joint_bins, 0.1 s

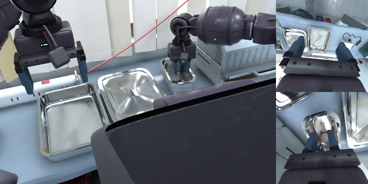R joints 125 66 -90 82 -73 86 -127, 787 -225 95, -11 2 -99, 20 98 0, 34. L joints 156 89 -76 125 133 -105 76, 494 207 351, 0 0 -100, 0 100 0, 94. Torso joints 95. Camera 50 174 626, 76 -23 -61, -32 -95 -4

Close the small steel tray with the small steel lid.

129 134 129 137 129 125 151 100 128 128 128 128 128 128 128 255 128
